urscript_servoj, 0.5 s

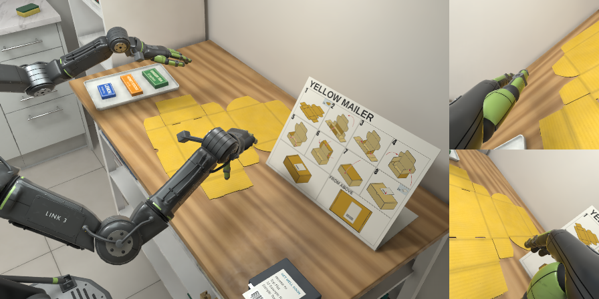R joints 48 35 -22 76 65 -67 -26, 636 -263 994, 19 14 -97, 79 57 24, 96, tips 15 -12 123, 21 106 124, 4 106 125, -13 107 122, -28 104 102. L joints 53 25 -31 76 26 -66 20, 692 232 997, 24 -1 -97, -97 4 -24, 21, tips 58 -99 80, 27 -138 104, 4 -132 119, -17 -131 110, -39 -118 91. Torso joints 461. Base. Camera 134 -975 1761, 42 64 -65, 83 -55 0
servoj([0.8403, 0.6132, -0.3830, 1.3276, 1.1415, -1.1723, -0.4510]) # right
rq_move(0) # right
set_thumb([0.015, -0.012, 0.123]) # right
set_index([0.021, 0.106, 0.124]) # right
set_middle([0.004, 0.106, 0.125]) # right
set_ring([-0.013, 0.107, 0.122]) # right
set_little([-0.028, 0.104, 0.102]) # right
servoj([0.9216, 0.4395, -0.5380, 1.3343, 0.4552, -1.1484, 0.3558]) # left
rq_move(200) # left
set_thumb([0.058, -0.099, 0.080]) # left
set_index([0.027, -0.138, 0.104]) # left
set_middle([0.004, -0.132, 0.119]) # left
set_ring([-0.017, -0.131, 0.110]) # left
set_little([-0.039, -0.118, 0.091]) # left
set_torso([0.461])
set_base([0.000, 0.000, 0.0000])

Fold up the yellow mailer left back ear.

rq_move(255) # left
set_thumb([0.033, -0.079, 0.096]) # left
set_index([0.029, -0.110, 0.121]) # left
set_middle([0.005, -0.039, 0.069]) # left
set_ring([-0.010, -0.037, 0.059]) # left
set_little([-0.021, -0.037, 0.056]) # left
set_base([0.000, 0.000, -0.0001])
